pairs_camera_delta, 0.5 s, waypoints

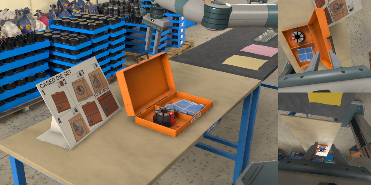R 701 -486 2168, -40 90 -18, 79 25 -56, 60. L 60 -212 1667, -13 85 52, -71 -44 55, 39. Base. Camera 1589, 0 -92 -40

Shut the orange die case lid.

R: position x=+1 y=+0 z=+0 rotation rx=-0.1 ry=+0.0 rz=+0.1 | L: position x=-39 y=-12 z=+20 rotation rx=+0.7 ry=-7.4 rz=-1.4 | base forward=+0 left=+0 turn_left=+0.0
